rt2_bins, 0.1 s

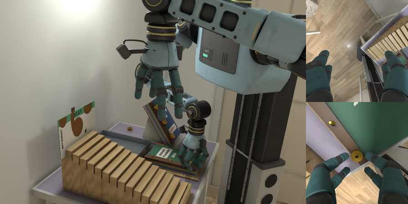R 107 -80 60, 1 0 -100, -99 -17 -1, 33, tips 18 -25 131, 19 25 131, -19 24 131, -19 -24 131. L 415 218 443, 0 0 -100, 0 -100 0, 112, tips 19 66 131, 19 -66 131, -19 -66 131, -19 66 131. Base. Camera 681 778 663, -39 -86 -33, -92 40 6

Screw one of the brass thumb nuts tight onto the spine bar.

0 125 126 128 128 128 169 179 128 128 128 128 128 128 128 128 128 128 128 128 128 128 128 128 128 128 0 128 128 128 128 128 128 128 128 128 128 128 128 128 128 128
